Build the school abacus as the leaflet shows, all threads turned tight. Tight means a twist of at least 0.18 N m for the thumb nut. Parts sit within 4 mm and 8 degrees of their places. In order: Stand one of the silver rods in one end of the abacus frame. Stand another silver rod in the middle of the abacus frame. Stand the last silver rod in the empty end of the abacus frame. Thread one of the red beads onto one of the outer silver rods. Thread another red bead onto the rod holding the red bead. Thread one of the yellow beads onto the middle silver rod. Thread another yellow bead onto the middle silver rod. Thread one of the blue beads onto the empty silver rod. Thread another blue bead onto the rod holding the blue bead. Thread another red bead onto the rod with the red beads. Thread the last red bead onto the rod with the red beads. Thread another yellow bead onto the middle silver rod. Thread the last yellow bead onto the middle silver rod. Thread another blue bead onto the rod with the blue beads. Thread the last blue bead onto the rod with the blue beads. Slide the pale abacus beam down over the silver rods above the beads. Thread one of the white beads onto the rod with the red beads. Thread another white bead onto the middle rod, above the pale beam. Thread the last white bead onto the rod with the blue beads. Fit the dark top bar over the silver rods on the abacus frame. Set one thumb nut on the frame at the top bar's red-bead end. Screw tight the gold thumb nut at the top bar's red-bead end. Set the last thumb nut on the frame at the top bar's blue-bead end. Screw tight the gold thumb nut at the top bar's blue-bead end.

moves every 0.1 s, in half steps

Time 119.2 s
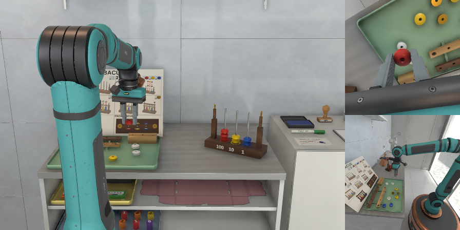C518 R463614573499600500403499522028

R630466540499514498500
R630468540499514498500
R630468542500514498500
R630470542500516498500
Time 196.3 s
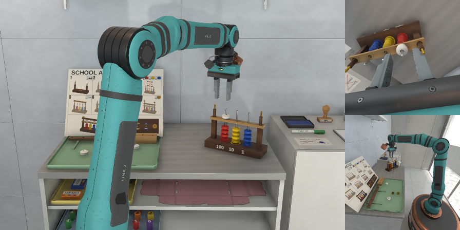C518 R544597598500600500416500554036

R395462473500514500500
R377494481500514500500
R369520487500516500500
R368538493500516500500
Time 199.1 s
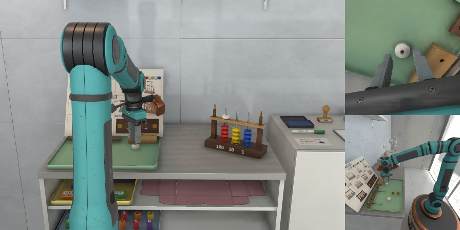C518 R462641596500600500441500581036

hold
R502508499
R502520499
R502528499
R500530498
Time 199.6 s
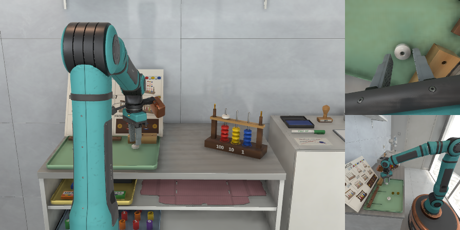C518 R462644596500600500441500581036

R500526498
R500518498
R500510498
hold
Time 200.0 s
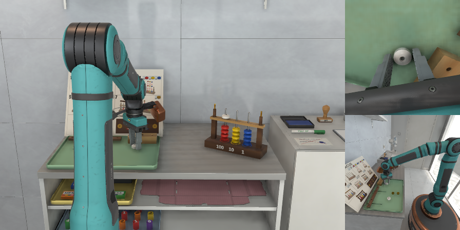C518 R462648596500600500441500581036

hold
hold
R500498498500500500464
hold
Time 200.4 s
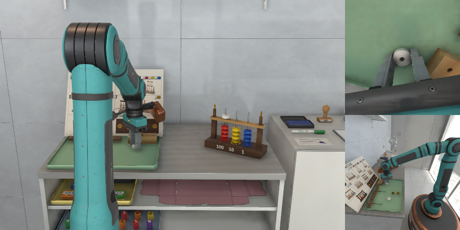C518 R462648596500600500441500581029

hold
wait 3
R502476499
R509452498
R531424499500496500500
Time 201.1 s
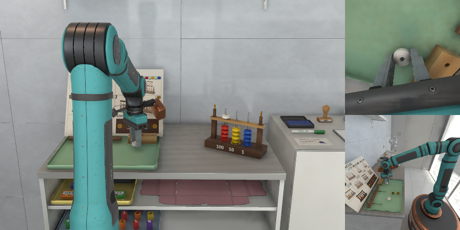C518 R463644596500600500441500581029

R558408500500492500500
R584404500500488500500
R599406499500486500500
R610412498500484500500
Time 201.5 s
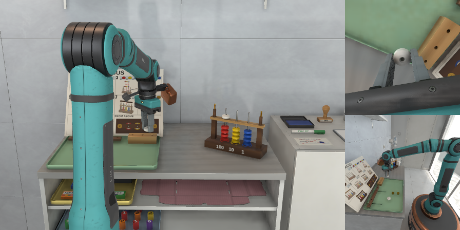C518 R477628596500600500436500577029

R614416497500484500500
R618422498500484500500
R620426498500484498500
R622430499500484498500
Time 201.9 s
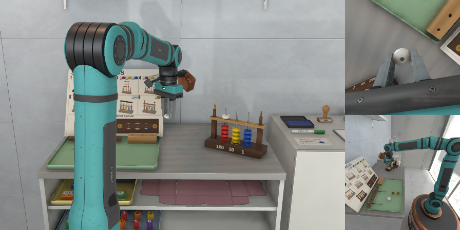C518 R497615596500600500429500570029

R624434499500484498500
R626438499500484500500
R628442500500484500500
R628446498500484498500
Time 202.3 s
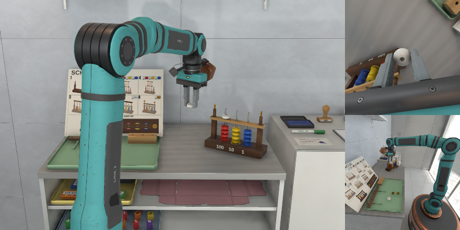C518 R519605597499600500422499563029

R630452497500484498500
R632458497499484498500
R634464499499484498500
R634476499499484498500
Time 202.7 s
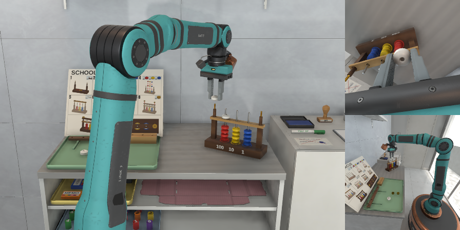C518 R542598597500600500417500555029

R628488498500486500500
R606502497
R577512498
R541510500500498498500
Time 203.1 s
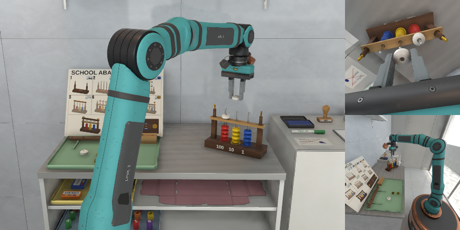C518 R559599597499600500414499551029

R516504500
hold
hold
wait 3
R494498499
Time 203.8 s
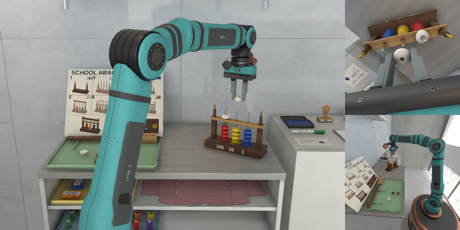C518 R561599597500600500414500550029

hold
hold
hold
hold
R496514499
